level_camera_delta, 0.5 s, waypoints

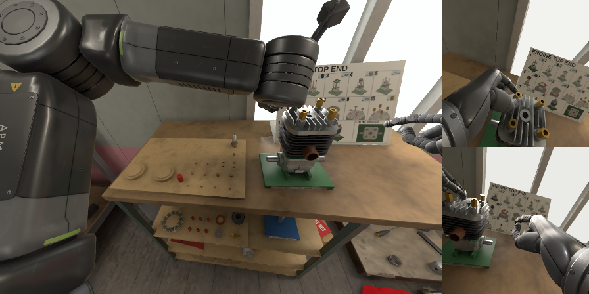R 358 231 232, -32 82 47, 30 -38 87, 0, tips 33 78 94, 29 110 121, 5 40 64, -10 38 59, -22 37 55. L 179 173 372, 69 64 32, 42 1 -91, 1, tips 15 -35 124, 16 -57 125, 7 -45 63, -10 -42 56, -22 -42 51. Base. Head 25 30. Camera 410, -5 64 77, 100 8 0

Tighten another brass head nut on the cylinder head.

R500500500500500500500t500501500i500500500m500500500r500499500l500500500 L499499500500507499499t504467484i506530483m500500500r500499500l501501501 B500500500
